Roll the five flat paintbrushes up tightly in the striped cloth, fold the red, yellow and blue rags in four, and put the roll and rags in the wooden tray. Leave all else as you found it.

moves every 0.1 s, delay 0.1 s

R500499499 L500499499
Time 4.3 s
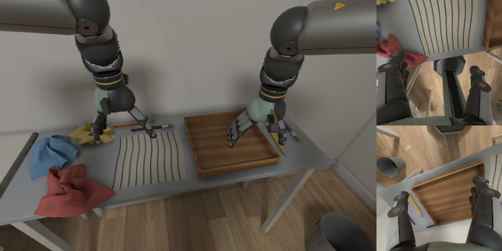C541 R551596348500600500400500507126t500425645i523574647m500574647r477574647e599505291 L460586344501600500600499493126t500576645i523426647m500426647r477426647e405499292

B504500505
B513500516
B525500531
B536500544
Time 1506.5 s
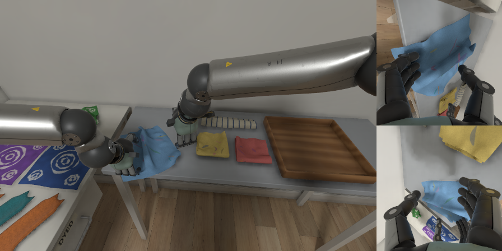C541 R491613375476584549534555424079t500451645i523548647m500548647r477548647e573524310 L454626357506579562507438578080t500550645i523452646m500451646r477452647e383538297

R475513508505491505500
R484518504503495504500
R494521500 Lm500499500
R500518499
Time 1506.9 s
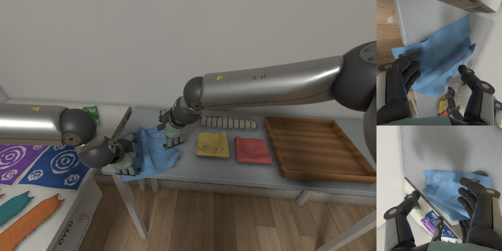C541 R480619378464579550539561431079t500451645i523548647m500548647r477548647e570531313 L454626357506579562507438578080t500549645i523452647m500452647r477452647e384538297

R501510499
R501505498
hold
hold
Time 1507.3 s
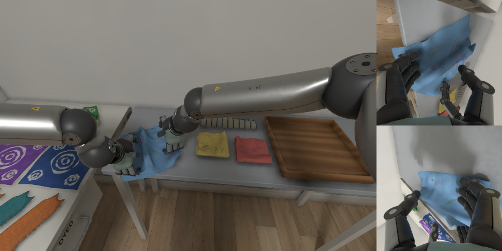C541 R479625378464579550538562431079t500451645i523548647m500548647r477548647e569535314 L454626357505579562507438578080t500549645i523452647m500452647r477452647e384538297

hold
Li500498500
hold
R502498500
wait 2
Li500497500
Li500497499m500499499
R501500499
R501502498
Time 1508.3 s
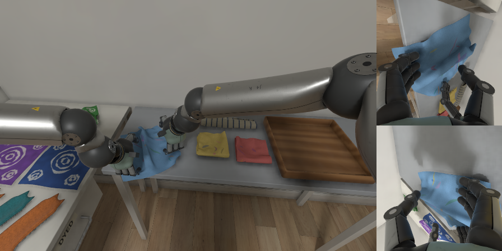C541 R480625378464579550538562431079t500451645i523548647m500548647r477548647e570535314 L454626357505579562507438578080t500549645i523452647m500452647r477452647e384538297

R501503498
R501504498500500499500 Li500498500m500500501
R501504498
hold
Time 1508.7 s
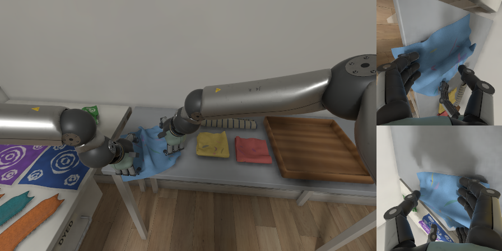C541 R480626378464579550539561431079t500451645i523548647m500548647r477548647e569536314 L454626357506579562507438578080t500549645i523452646m500452646r477452647e383538297

hold
hold
R502500498i500502500m500501499 Li500498501
R504500496500502501500
R506500494500505501500i500503500 Lm500499500
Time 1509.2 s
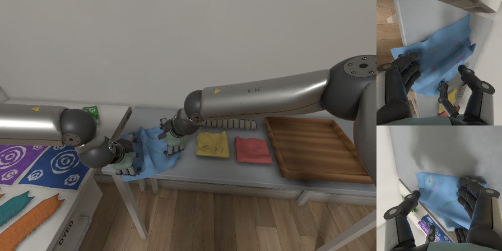C541 R480627377465579550539561431079t500451645i523546647m500547647r477548647e569536315 L454626357506579562507438578079t500549645i523452646m500452647r477452647e384538297

R508500491500507500500
R510500489501509500500i500504500e499495499 Li500498500
R511500487501510500500i500505500
R511500486500510500500
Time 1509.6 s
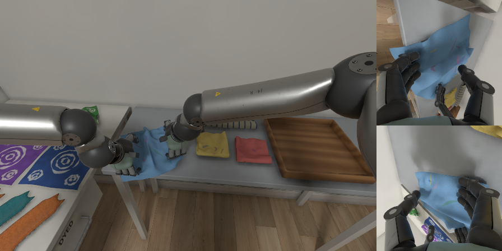C541 R484627373471579554530562427079t500451645i523546647m500548646r477548647e570535314 L454626357506579562507438578079t500550645i523452647m500452647r477452647e384538297

R511500487500510501500i500506500 Lm500499499
R511500487500511501500
R511501486500511500500
R510501485500511500500i500507500
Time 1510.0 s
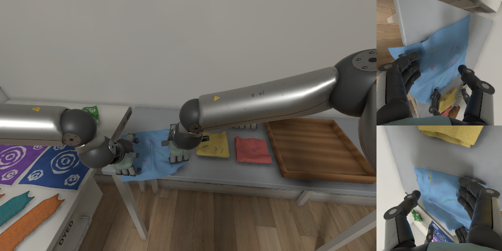C541 R489627368479579558518562423080t500451645i523546647m500548646r477548647e570534314 L454626357505579562507438578080t500550645i523452647m500452646r477452647e384538298

R509500485500512500500 Lm500500501
R508500485500512500500i500508499
R508501484500511500500 Li500497500
R508501484500512500500
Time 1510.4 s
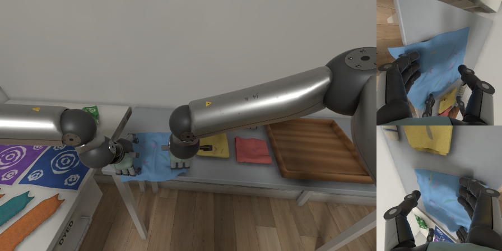C541 R493627362489579561505561421080t500451645i523547646m500548646r477548647e567533314 L454626357506579562507438578079t500550645i523452647m500452647r477452647e384538298

R508501485500512500500
R506501486500510500500i500507500e484497499
R506501487500509500500e484493498
R505500490500507500500i500508500e487494498
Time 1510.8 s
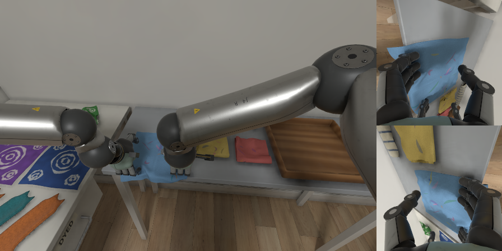C541 R496627356499579562493561421080t500451645i523547646m500548646r477548647e561532314 L454626357506579562507438578079t500550645i523452647m500452647r477452647e384538298

R503501494500504500500e490494498 Lr500499500
R502501497500502500500 Lm500499500
Ri500508500
Lm500499499
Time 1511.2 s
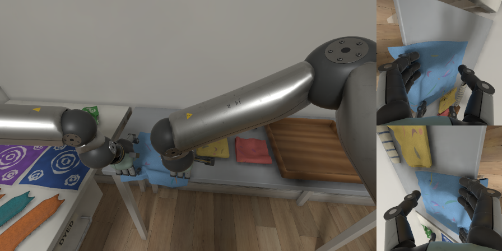C541 R497627355502579562489561422080t500451645i523548646m500548646r477548647e557529313 L454626357506579562507438578079t500550645i523452647m500453647r477452647e384538298

hold
Lr500498500
hold
hold
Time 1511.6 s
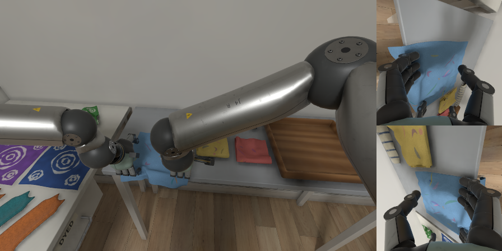C541 R497627355502579561489561422080t500451645i523548646m500548646r477548647e557529313 L454626357506579562507438578080t500550645i523452647m500452646r477452647e384538298

Ri500508500 Lm500500501
hold
hold
hold
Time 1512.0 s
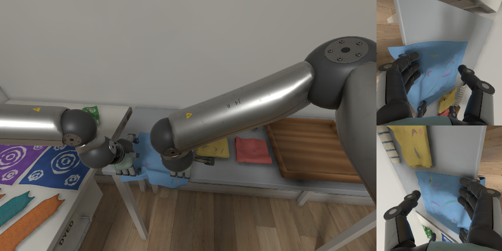C541 R497627355502579561489561422080t500451645i523548646m500548646r477548647e557529313 L454626357506579562507438578079t500550645i523452647m500452647r477452647e384538298

hold
hold
hold
hold
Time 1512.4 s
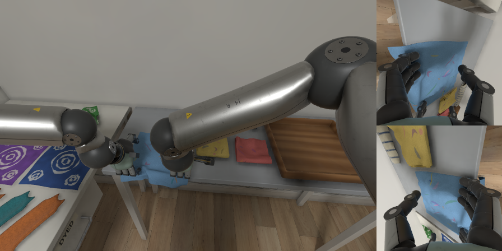C541 R497627355502579561489561422080t500451645i523548646m500548646r477548647e557529313 L454626357506579562507438578079t500550645i523452647m500452647r477452647e384538298

Li500496499m500499499
hold
hold
R501501500 Li500497500
R501501501i500509501
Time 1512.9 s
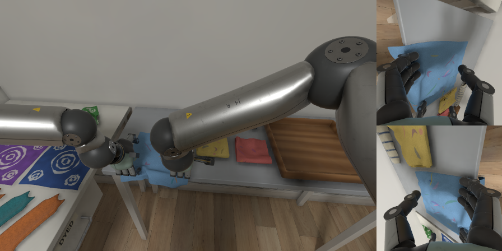C541 R497627355502579561489561422080t500451645i523548646m500548646r477548647e557529313 L454626357506579562507438578080t500550645i523451646m500452646r477452647e384538298

R501501503501499500500 Lm500500501
R502502506501498500500i500508500
R502503508i500507500
R502503508501498501500i500506500
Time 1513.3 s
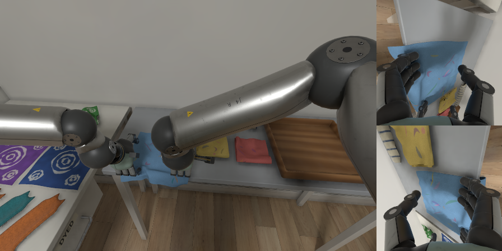C541 R497627356502579562490561422080t500451645i523550647m500548646r477548647e558529313 L454626358506578562507438578080t500549645i523451646m500452647r477452647e384539298

R501502507501498501500 Li500498501
R502502506
R501503504501499500500
hold
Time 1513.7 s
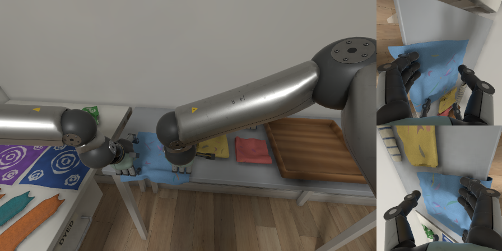C541 R497627359500579561491561421080t500451645i523549647m500548646r477548647e560530313 L454626357506579562507438578079t500549645i523452647m500452647r477452647e384538298

Ri500506499 Lm500499499
hold
Ri500505499
hold
R501500500t500496500i500509500m500503501r500503500 L501500500500500499500t500503500i500494500m500497501r500495500
R501498499502500501500m500503500 L500498499501500498500
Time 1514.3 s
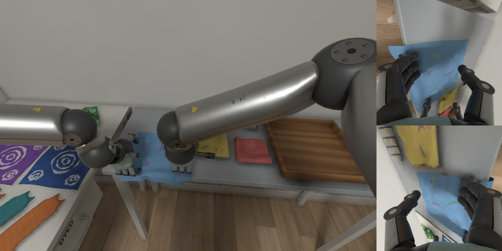C541 R497627360500579561492561421080t500451645i523549646m500548646r477548647e560530313 L454626357505579562507438578080t500550645i523452647m500452646r477452647e384538298

R501493497504500502500i500509500m500502500r500503500 L497493498503499496500i500493499r500494499
R501488493506501503500 L495488495505498493500
R500486488507501503500 L494487492505499493500r500500499
R499490480505500502500i500497500e493489496 L494490487504500496500i500502500r500502500
